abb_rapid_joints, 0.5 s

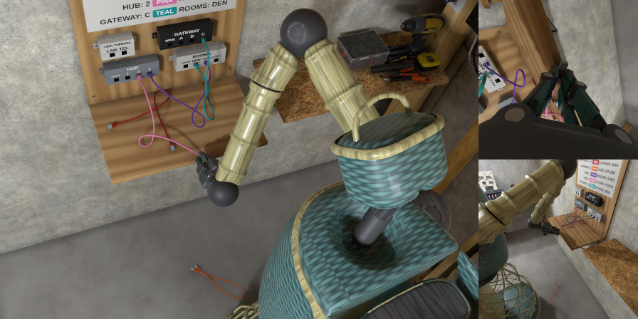R joints 115 -6 42 127 48 86 -80, 602 56 916, 81 -19 -55, -33 63 -70, 12. Torso joints 694. Base. Camera -175 522 2260, 45 -35 -82, -46 -88 12
MoveAbsJ [115.1,-5.6,42.3,127.4,48.1,85.5,-79.6], vmax, fine, tool0;
g_MoveTo 11.8;
Set_torso [694.1];
Set_base [0.0,0.0,0.0];

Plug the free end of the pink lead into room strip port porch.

MoveAbsJ [112.4,3.8,50.6,129.6,48.2,89.3,-59.5], vmax, fine, tool0;
g_MoveTo 0.0;
Set_base [0.2,0.0,0.0];
